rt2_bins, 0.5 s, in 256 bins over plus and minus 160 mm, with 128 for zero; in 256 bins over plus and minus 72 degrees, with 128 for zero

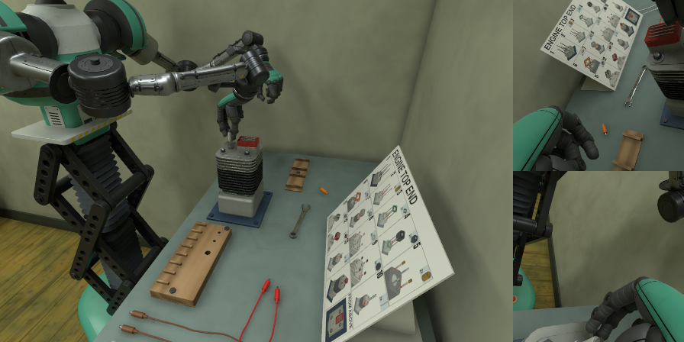R 445 69 255, 0 0 -100, -79 61 0, 17, tips 15 31 124, 23 62 125, 6 63 125, -10 40 66, -21 39 59. L 491 312 277, -1 2 -100, -77 64 2, 10, tips 18 -29 106, 18 -64 108, 7 -44 74, -10 -40 66, -21 -39 59. Base. Camera 747 -676 582, -25 83 -49, 96 28 -1

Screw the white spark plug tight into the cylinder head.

0 128 128 128 128 128 128 213 129 130 128 128 126 128 128 126 128 128 128 128 128 128 128 128 128 128 128 128 128 228 128 128 128 128 128 128 128 128 128 128 128 128 128 128 128 128 128 128
